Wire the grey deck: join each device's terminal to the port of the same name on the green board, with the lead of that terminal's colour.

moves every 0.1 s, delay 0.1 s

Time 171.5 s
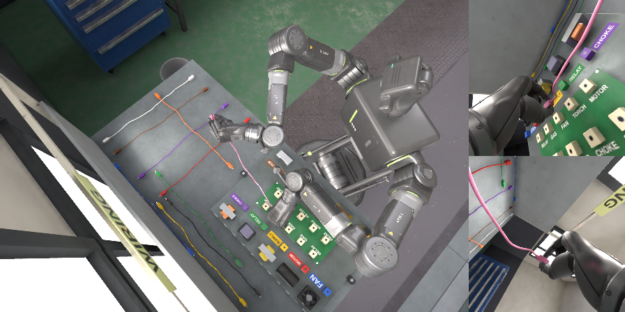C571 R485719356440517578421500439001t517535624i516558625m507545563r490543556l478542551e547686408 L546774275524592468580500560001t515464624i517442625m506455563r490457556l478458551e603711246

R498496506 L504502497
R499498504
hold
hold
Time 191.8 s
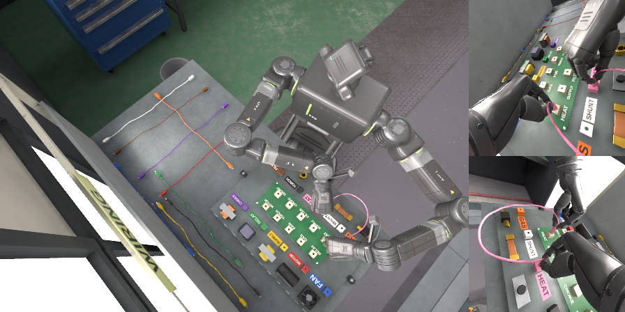C571 R590777290518598500501499400000t516539624i517555625m507544566r490541558l479541553e507728342 L591775259500599517600500495000t514460623i517450625m507456565r490459558l479460553e686735280

R498511502 L500511500t502490497m500499498r499499498l500499499
R498514502 L500513500e496500497
R498515502r500501499l500501499 L501515500e494502496
R498516503 L501516501
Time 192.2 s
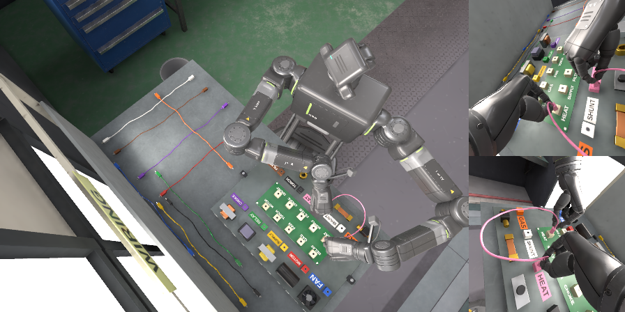C571 R590779290518598499501499400000t516540624i517554624m507545563r490542557l478541551e506729342 L591776258500599517600501495000t514460623i517450624m507455563r490458556l478459551e686735280

L501513502
hold
hold
hold
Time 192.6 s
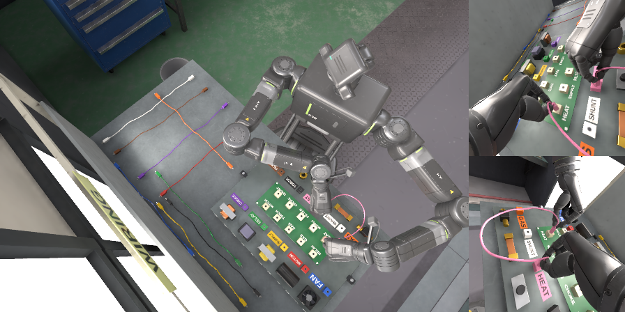C571 R590779290518598498501498400000t516539624i517554624m507545563r490543556l478542551e506730342 L591777258499599517600501496000t515460623i517450624m507455563r490458556l478459551e686735279

R499509502t500508497i501493497l500499501 L501509503t501492497i501507497m500500501r500499500
R500506502t499500499i499502499m500499505r500499502l501498502 L501505503t501501499i500497499m500501505r500501502l500500502
R501503501t498490501i498511501m500497507r500498507l501499505 L500502502t500511501i498486501m500501510r500501505l501501504
R501501501t499486501i498514502m499499506r500498509l501498505 L500500502t500515501i498483501m500500507r500502509l501502507
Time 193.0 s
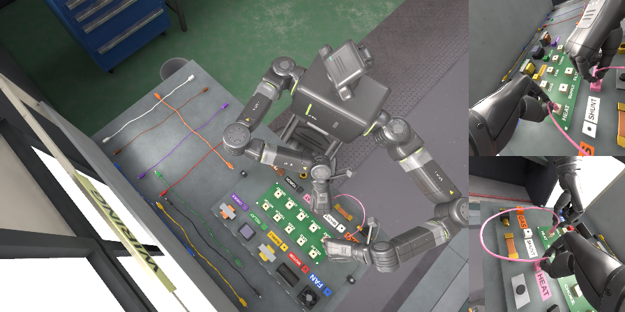C571 R590779290518598499501499400000t516539623i517554624m507544566r490542557l478541552e506730342 L591777258500599517600500495000t515460623i517449624m507456566r490458557l478459552e686736279

R500500501t499485501i498516502 L499499502t500517502i498481502m500500503
R500498502m500500502r500500504l500500502 L500498503t500514501i499492500m499500502l500501504
R500494503t500498500i500502500m500500502l500500502 L500494502t500504500i500498500m499501503
R498488503m500500502e496491503 L499489499t500499500m500500502l500500501
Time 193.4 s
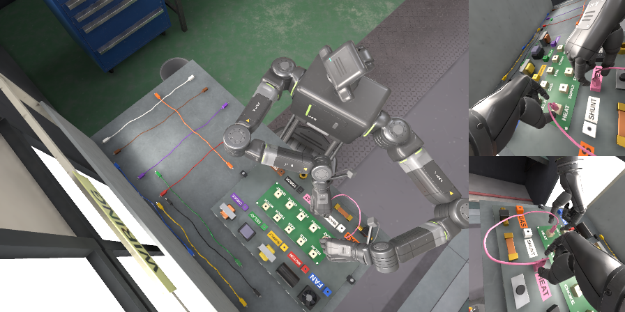C571 R590779290517598500501500400018t515524624i515570625m506543571r490540566l479540557e507729342 L591776258501599517600500495019t515477624i515431625m506456572r490460565l479461559e686735279

R488477503500501501500m500500502l500499502 L497479490499500500500m500500502
R476467505500504502500m500500502 L492470482498501500500
R470464514501511505500m500500502 L479467482495503500500
R472466524502518509500m500501502 L466470490491505500500
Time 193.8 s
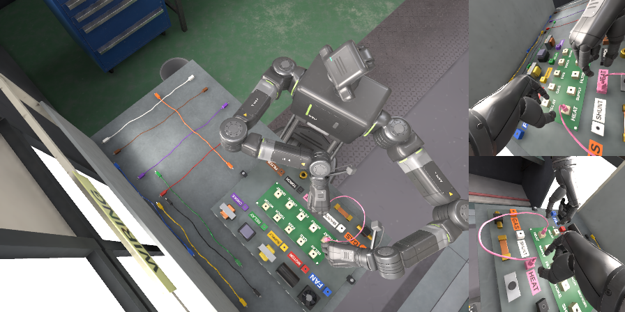C571 R583769291515599499497500400016t515525624i515569626m506543573r490540566l478539559e503723344 L589767252500599515600500494016t515475624i515431625m506457574r490460566l478461559e683734277

R478474530503523512500e508464503 L457476499488506500500e460489482
R483481532504525513500 L456482505487506500500
R486488532505525513500e520469497 L455489509487506501500
R487491532506525512500e521464501 L454493511487506502500
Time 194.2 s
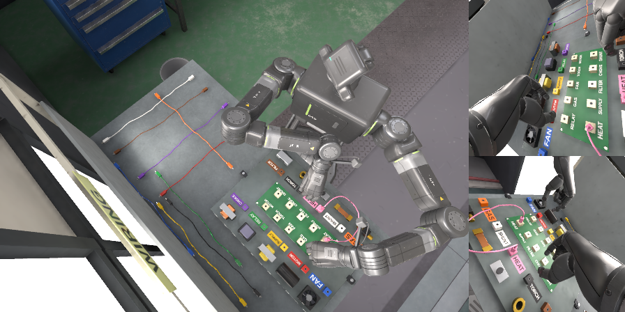C571 R574758303500600501466501406016t515525624i515569626m506544574r490540566l478539559e505709346 L572758251501600499599499486016t515475624i515431625m506457574r490460566l478461559e668729271

R487494532507525511500e524459505 L455495512487506502500
R487496532508526511500e526458508 L455496512487506502500
R487498531509526511500e525466507 L455498512488506503500
R487500530509526510500e519482502 L456501512488506503500
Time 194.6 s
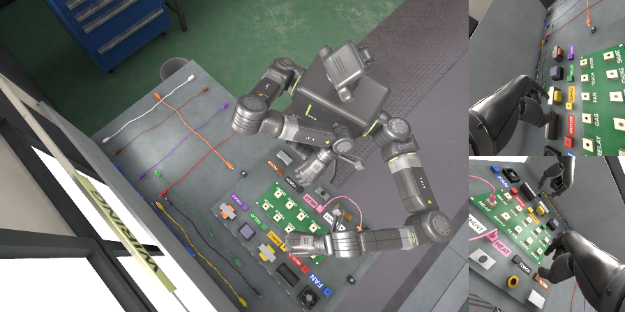C571 R568756315487598513435502424016t515525624i515569626m506544574r490540566l478539559e516692348 L553756255497598482597499478016t515475624i515431625m506457574r490460566l478461559e654726268

R488501528509524508500e511495498 L458501511488506503500
R489502525509521506500e504502497 L463500510490506503500
R493501518507514504500 L475500508493504502500
R496501511504508503500 L487500505496502501500
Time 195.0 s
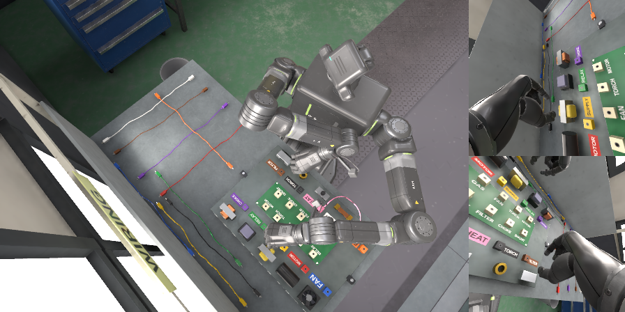C571 R563756327484594530414502448016t515525624i515569626m506544574r490540566l478539559e522686348 L536756258491594468595499470016t515475624i515431625m506457574r490460566l478461559e641725267

L495499503
L499500502499500501500
hold
R500500502
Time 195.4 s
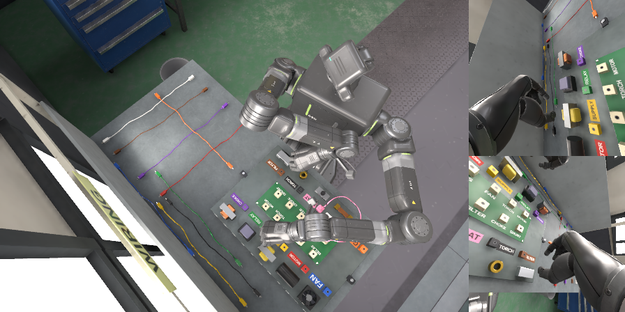C571 R563756328484593533412502452016t515525624i515569626m506544574r490540566l478539559e523686348 L534756259490593465595499469016t515475624i515431625m506457574r490460566l478461559e638725267

hold
hold
hold
R499500501
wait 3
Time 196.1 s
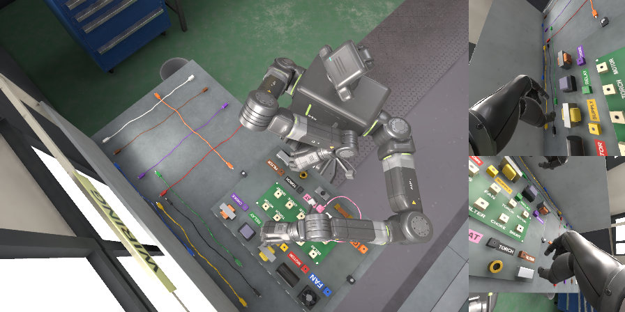C571 R563756328484593533412502452016t515525624i515569626m506544574r490540566l478539559e523686348 L534756259490593466595499469016t515475624i515431625m506457574r490460566l478461559e638725267

B501496495
B505485481
B510469463
B514456448
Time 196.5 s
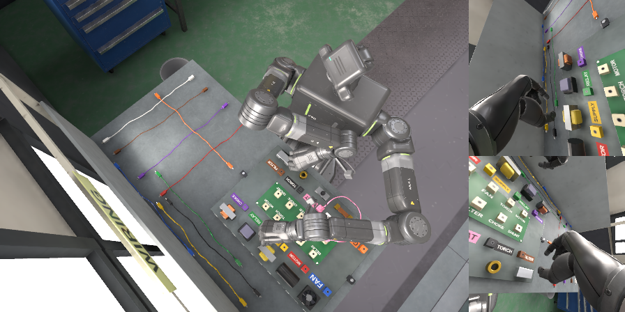C571 R560756329484593533411501454016t515525624i515569626m506544574r490540566l478539559e520686350 L531756260489593466595499467016t515475624i515431625m506457574r490460566l478461559e634725267

B515450443
B514454446
B510465459
B505482478
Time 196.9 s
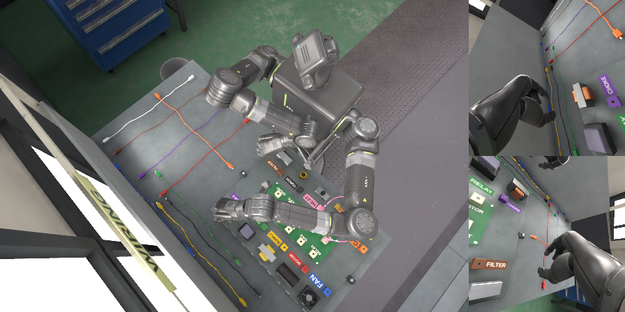C571 R530756344490593535405502468016t515525624i515569626m506544574r490540566l478539559e495686370 L490756280485593468588498453016t515475624i515431625m506457574r490460566l478461559e595725270

hold
R505500498
hold
hold
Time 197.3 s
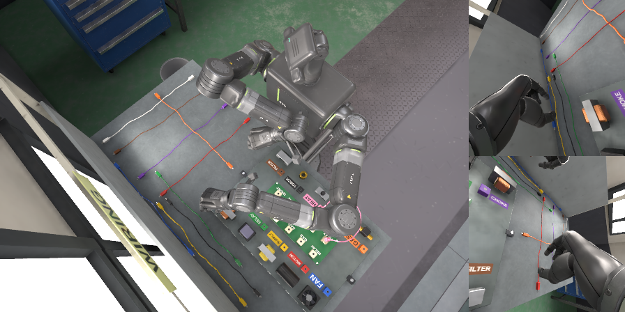C571 R526756348491593535404502471016t515525624i515569626m506544574r490540566l478539559e490686375 L483756285483593468587499450016t515475624i515431625m506457574r490460566l478461559e586725272

hold
hold
hold
R500500504501502500500 L497500503499501501500
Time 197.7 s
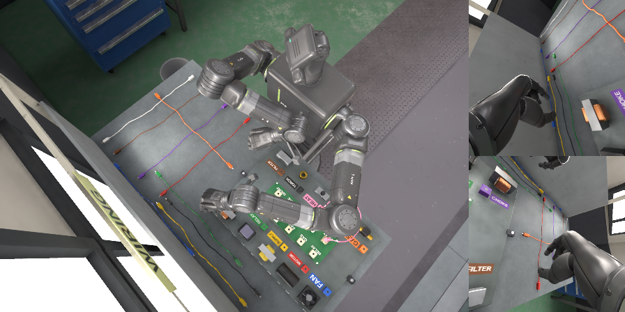C571 R526756348491593535404502471016t515525624i515569626m506544574r490540566l478539559e490686375 L483756285483593468587499450016t515475624i515431625m506457574r490460566l478461559e586725272

R499500508502505501500 L492500506498501501500
R496501516506512502500 L481500512495503503500
R495501525509518502500 L470501517492505505500
R493503531512523501500 L461503521490506506500
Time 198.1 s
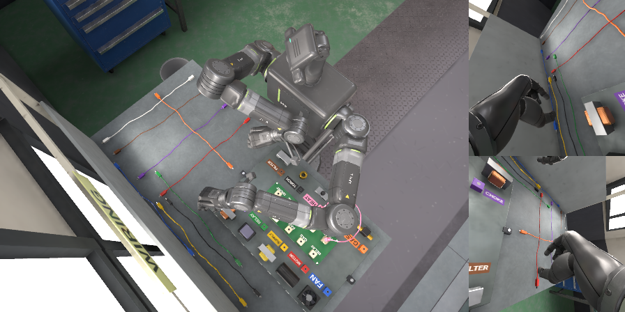C571 R525756351493592539402501479016t515525624i515569626m506544574r490540566l478539559e490686375 L480756287481592466586499448016t515475624i515431625m506457574r490460566l478461559e583725273

R492505534513525501500 L457505522489506507500
R491508536514526500500 L456507523489507508500e463505517
R491510537514527499500e487497513 L456511523489507509500e463507519
R490513537513527497500e491489517 L455514523489507509500e465511520
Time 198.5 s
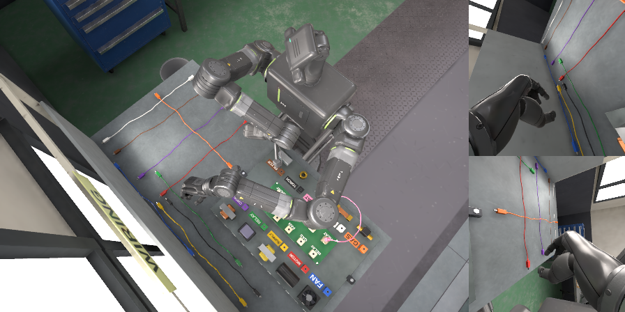C571 R523758364508583555401501514016t515525624i515569626m506544574r490540566l478539559e486688377 L462758295469584456581499441016t515475624i515431625m506457574r490460566l478461559e569726279

R489516537512526496500e484496518 L456518522489507510500e466515522
R488523539512526495500 L455523521489507510500
R487530538512526494500 L456530519490507510500
R488540535510523494500e457541517 L460541517492506508500
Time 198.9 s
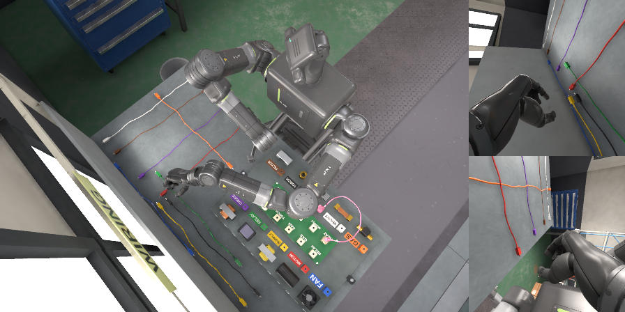C571 R519764380535571561413500549016t515525624i515569626m506544574r490540566l478539559e480687384 L443764304454572448575499433016t515475624i515431625m506457574r490460566l478461559e556730287

R490546528507517495500e464547511 L469547513494505507500
R495544517503509497500 L483545507496503504500
R499538506 L495539503498501502500
R501524500 L502525500
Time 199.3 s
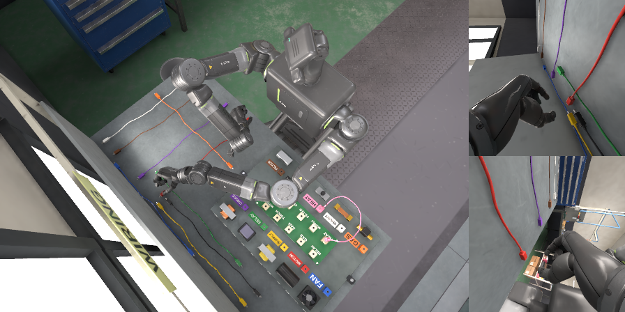C571 R516782391555561556429500570016t515525624i515569626m506544575r490540566l478539559e466703389 L429782309444562445570500428016t515475624i515431625m506457574r490460566l478461559e547742297

R502513500 L503514501
R501504500
R501501501500500500500
R501500500
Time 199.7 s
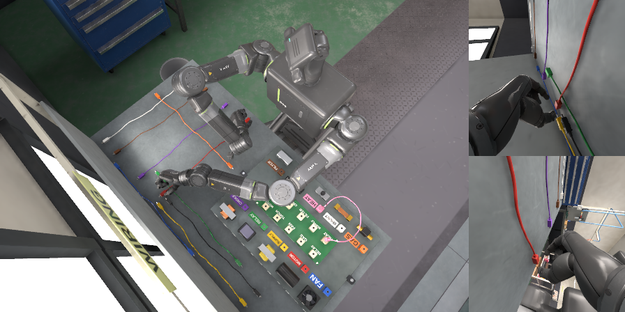C571 R516789391555562556429500570016t515525624i515569626m506544574r490540566l478539559e466708387 L428788309444562445570500428016t515475624i515431625m506457574r490460566l478461559e547747299

L502501501
R501501500t500503500i500497500 L502502501t500498500i500502500
R501506500t500505500i500495500 L503507501t500495500i500504500
R501512499i500494500e497516497 L504512500i500504500
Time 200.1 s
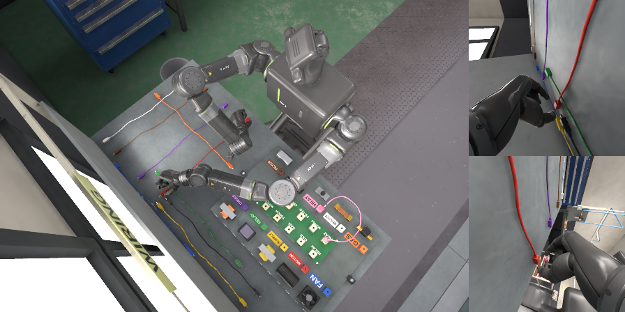C571 R516789391555561556429500570014t515526624i515568626m506544574r490540566l478539559e466708387 L428789309444562445570500428015t515474624i515432625m506457574r490460566l478461559e547747299

R501513499t500504500i500494500e494522499 L504513500t500496500i500504500
R501509500t499504500i500494500e494520501 L502509500t500496500i500505500
R501504501500500501500t500504500i501494500 L502504501t500496500
Rt500504500i501494500 Lt500496500i500505500
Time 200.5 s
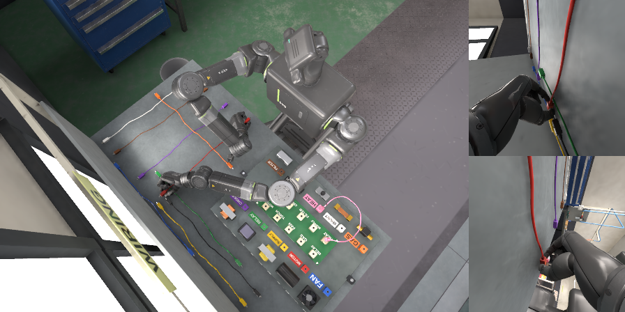C571 R516793391555561556429500570005t515532624i515560626m506544575r490540566l478539559e464714386 L429794309444562445570500428007t515469624i515437625m506457574r490460566l478461559e547750299

Rt500504500i501494500 Lt500496500i500505500
Rt500503499i500495498m500500499 Lt500496500i501506500
Rt501510497i502489496m500500497r500500498l501501498 Lt500499500i501506500
Rt502516494i503484493r500500497 Lt501494498i501507498m500500499
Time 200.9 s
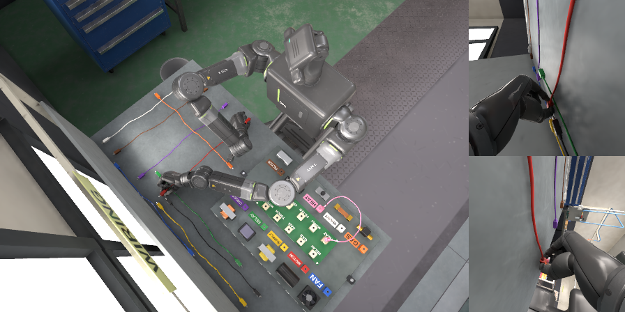C571 R516793391555562556429500570003t515533625i516557626m506544574r490540566l478539559e464714386 L429793309444562445570500428002t515466625i515440626m506457574r490460566l478461559e548750299

Rt502518493i503484493m500500497l501501497 L502500501500500500500t501488496i502513495m500500497r500500497l501499498
R501499500t502518494i503483493m500500497r500500497 Lt502482493i503517492
Rm500500497r500500497l500500498 Lt502483494m500500497r500500497l501500497
Rm500500497l500500498 Lt501487496i502513495m500500497r500500497l501500498
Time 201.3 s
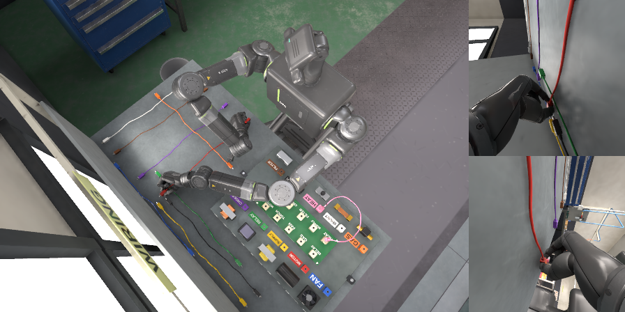C571 R516793391555562556429500570001t515534624i517557626m507544570r490540562l479540556e464714386 L429793309443562445570500428000t515464624i516442625m506456572r490460563l479460558e548750299

Rm500500497r500500497l500500498 Lt501493498i502509498m500500497l500500498
Lt501492498m500500497r500500497l500500498
Rt503517494i501482493m500500497r500501497l500501498 Lm500500497r500500497l500500498
L502500501t501490497i501510496m500500497l500499498
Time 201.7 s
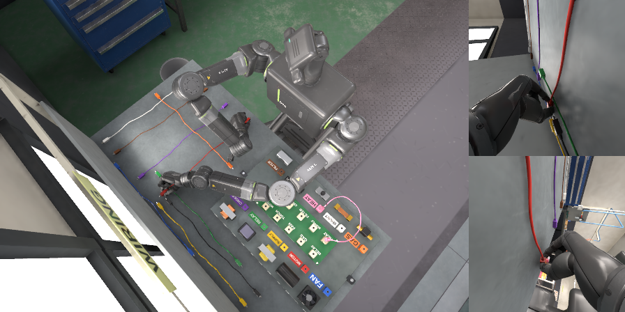C571 R516793391555562556429499570001t514535624i518557626m507544567r490540559l479540554e464714386 L429793309444562445570500428001t515465624i516442626m506456568r490460560l479460555e548750299

R501497501m500500497r500501498l500501498 L502497501t501487496i501513495m500500497r500499498l500499498
R501491501 L502492501t502485495i502514495m500500497r500499498l500499498
R500478500t504517494m500501498r499501498l500501499 L503477503t501490497i501509497m500500497l500499498
R499461498 L504459504t501491498i501508498m500499498r500499499e499475495
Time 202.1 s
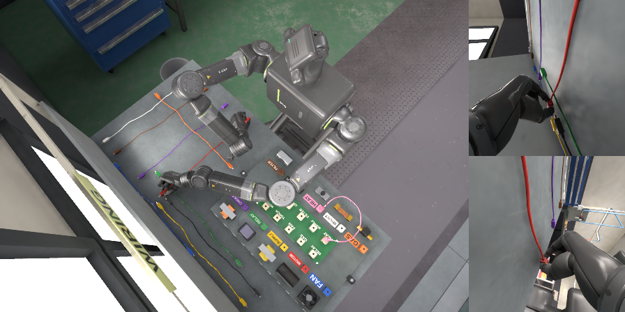C571 R516791391555562556429500570001t514535624i516557626m507544564r490541557l478541552e464713387 L429792309444562445570500428001t515465624i516442626m506456565r490459558l478459552e548749298

R498446495499499501500e505461515 L508443503501498500500e501466492
R499438491498497502500e515448513 L514436501502495498500r500498499
R502437485496492503500e522449508 L522437496505490496500
R506441478493487505500e528456501 L530442489507483494500
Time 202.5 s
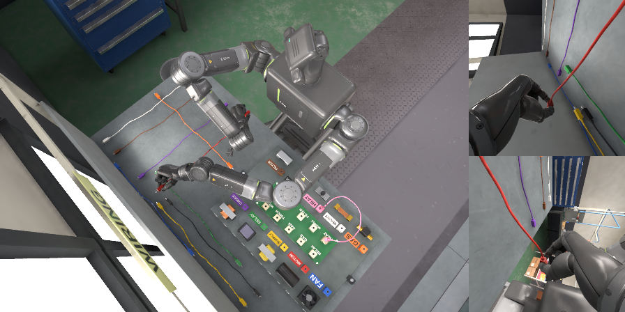C571 R515769388552564556427500568001t516535624i516557626m507545563r490542556l478542551e467697392 L433769309447564444573500432002t515465625i516441626m506455563r490458557l478459551e549737294

R510449474491484507500e534459496 L536449481510477493500i502510496
R513457472489482508500e541460494 L539457476512474493500t501489496i502512495
R514467473487480507500e538469495 L541466473514473493500t502487495i502513495
R514474473486480506500e532477496 L541474472514472494500t502485495i502514495
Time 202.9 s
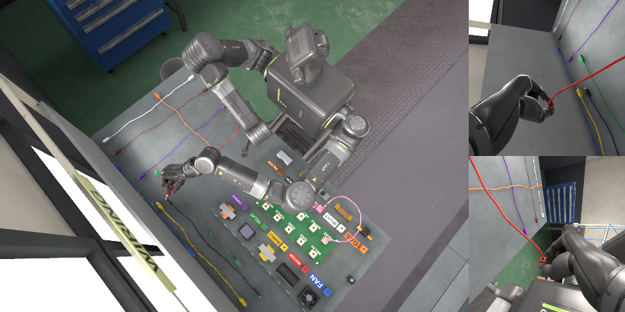C571 R517750377532576556413500549001t516535624i516557626m507545563r490542556l478542551e481678392 L448750300472576441591501458001t515465625i516442625m506455563r490457556l478459551e554723290

R512481473486480505500e531479499 L541480473514472496500t502483494i503516494
R510485472486480504500e527483499 L543485474515472497500t502482494i503517494m500500499
R510490471486481503500 L545490475515473499500
R509492471485481502500 L545492474515473500500
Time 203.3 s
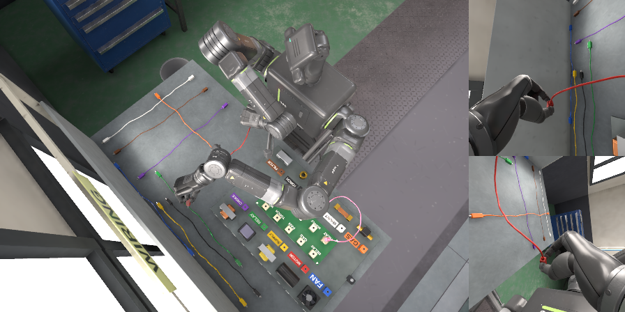C571 R521742365511588546403501522001t516535624i516557626m507545563r490542556l478542551e495668392 L466742289498588453600500496001t515464624i516442626m506455563r490457556l478459551e562717285

R508496471485481501500 L545496475515473502500i503518493
R507497471484480501500 L546498475514472503500
R507499472484480500500 L547499475514472504500e532505485
R507499472484480498500 L547499475514472506500e535504486
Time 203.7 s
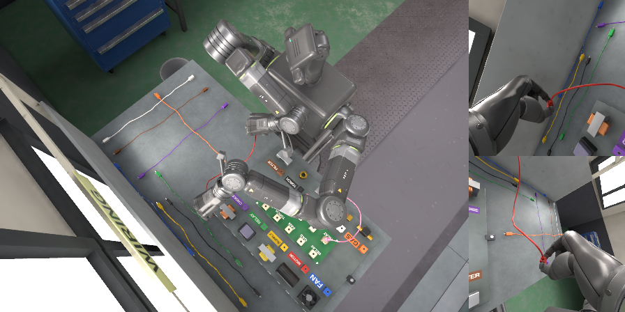C571 R523741351499596528400500495001t516535624i516557626m507545563r490542556l478542551e498666392 L485741279509596474594501534001t515464624i517442626m506455563r490457556l478459551e574718278

R507500472485481497500 L548499475513473507500
R507499471485481496500e482510498 L548499475512473508500
R506501472486481495500t501517495r500501500e478513499 L548501476511473509500
R505502472486480494500 L548501476510473510500t503486495i502516494
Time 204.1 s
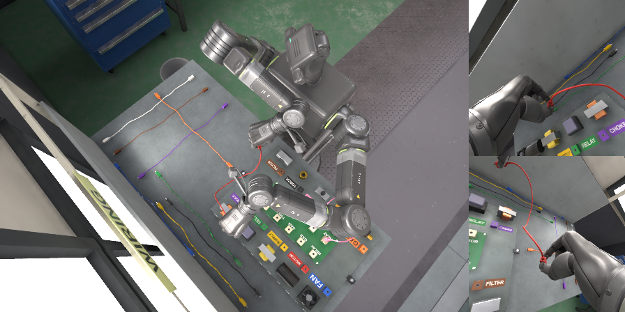C571 R526741338498600507405500467001t516535624i516557626m507545563r490542556l478542551e495667393 L504741269504600495574500568001t515464624i517442626m506455562r490457556l478459551e591720272

R505503472487480493500 L549502477509473511500t502487496i501514495
R505503471487481492500 L549503477507473512500t502492498i500509497
R505505471488481491500 L549506477506473513500
R504508471488481490500 L550508477505472513500m500500501
